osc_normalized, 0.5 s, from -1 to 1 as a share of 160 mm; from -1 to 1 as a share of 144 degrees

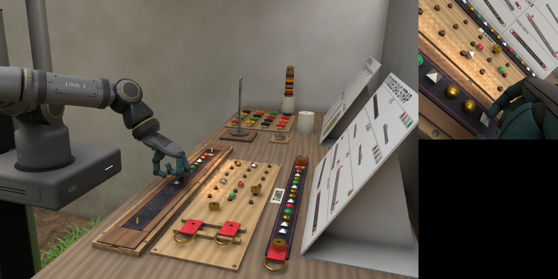R 434 -18 806, 1 0 -100, 100 -8 1, 15, tips 14 19 91, 14 57 92, 6 37 62. Base. Camera 778 -741 1140, -32 91 -28, 94 33 1

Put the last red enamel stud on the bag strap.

[0.587, 0.248, 0.020, -0.001, -0.002, 0.198, 0.59, 0.000, 0.000, 0.000, 0.010, -0.030, -0.030, 0.000, 0.000, 0.000, 0.000, 0.000, 0.000]
